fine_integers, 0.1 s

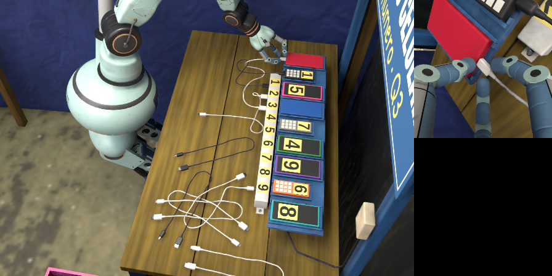R 535 16 89, 67 -20 -71, -67 24 -70, 22, tips 0 -19 147, 16 10 147, -16 10 147. Base. Camera 81 -1226 1232, 8 61 -78, 99 -15 -1
53500,1621,8920,-14823,20684,-8276,2152,0,-1866,14653,1608,963,14688,-1629,954,14690,0,0,0

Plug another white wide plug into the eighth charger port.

52005,1139,10314,-15012,20668,-8269,3015,0,-2266,14630,2066,1186,14645,-1994,1187,14684,-6,3,1
